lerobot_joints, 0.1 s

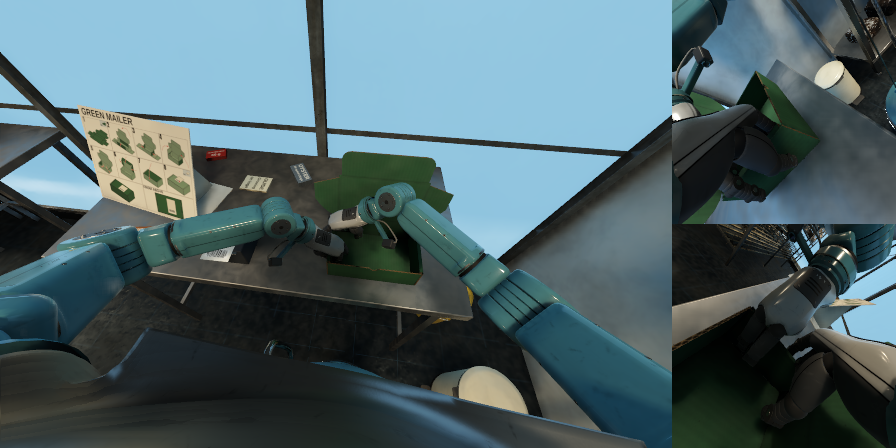R joints 48 6 -57 72 63 -60 -53, 470 68 55, 18 6 -98, -7 100 5, 47, tips 11 2 123, 21 96 126, 4 33 70. L joints 45 40 -70 103 63 -47 -37, 409 87 33, 21 1 -98, -7 100 0, 4, tips 15 -37 124, 21 -57 125, 5 -57 122. Torso joints 407. Base. Head 11 53. Camera 109 14 596, 59 11 -80, 19 -98 0
{"right_j1.pos": 48.0, "right_j2.pos": 6.3, "right_j3.pos": -57.2, "right_j4.pos": 72.2, "right_j5.pos": 62.7, "right_j6.pos": -60.2, "right_j7.pos": -52.9, "right_grip.pos": 49, "right_thumb_x.pos": 10.9, "right_thumb_y.pos": 2.1, "right_thumb_z.pos": 123.0, "right_index_x.pos": 20.7, "right_index_y.pos": 95.7, "right_index_z.pos": 125.9, "right_middle_x.pos": 3.7, "right_middle_y.pos": 32.7, "right_middle_z.pos": 69.8, "left_j1.pos": 44.7, "left_j2.pos": 39.8, "left_j3.pos": -69.7, "left_j4.pos": 103.2, "left_j5.pos": 62.6, "left_j6.pos": -47.5, "left_j7.pos": -36.5, "left_grip.pos": 4, "left_thumb_x.pos": 15.2, "left_thumb_y.pos": -37.4, "left_thumb_z.pos": 124.5, "left_index_x.pos": 21.3, "left_index_y.pos": -56.5, "left_index_z.pos": 125.1, "left_middle_x.pos": 4.9, "left_middle_y.pos": -56.6, "left_middle_z.pos": 122.2, "t1.pos": 407.3, "forward.pos": 0.0, "left.pos": 0.0, "turn_left.pos": 0.0, "pan.pos": 10.9, "tilt.pos": 53.1}

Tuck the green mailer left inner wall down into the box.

{"right_j1.pos": 47.8, "right_j2.pos": 6.2, "right_j3.pos": -57.5, "right_j4.pos": 70.4, "right_j5.pos": 62.7, "right_j6.pos": -60.0, "right_j7.pos": -53.8, "right_grip.pos": 49, "right_thumb_x.pos": 10.8, "right_thumb_y.pos": 2.1, "right_thumb_z.pos": 123.4, "right_index_x.pos": 20.6, "right_index_y.pos": 95.8, "right_index_z.pos": 125.9, "right_middle_x.pos": 3.6, "right_middle_y.pos": 32.8, "right_middle_z.pos": 69.4, "left_j1.pos": 44.6, "left_j2.pos": 39.8, "left_j3.pos": -69.8, "left_j4.pos": 102.8, "left_j5.pos": 63.0, "left_j6.pos": -47.3, "left_j7.pos": -36.9, "left_grip.pos": 4, "left_thumb_x.pos": 15.2, "left_thumb_y.pos": -36.3, "left_thumb_z.pos": 124.5, "left_index_x.pos": 21.4, "left_index_y.pos": -57.0, "left_index_z.pos": 124.5, "left_middle_x.pos": 4.9, "left_middle_y.pos": -57.1, "left_middle_z.pos": 121.7, "t1.pos": 406.7, "forward.pos": 0.0, "left.pos": 0.0, "turn_left.pos": 0.0, "pan.pos": 10.9, "tilt.pos": 53.1}
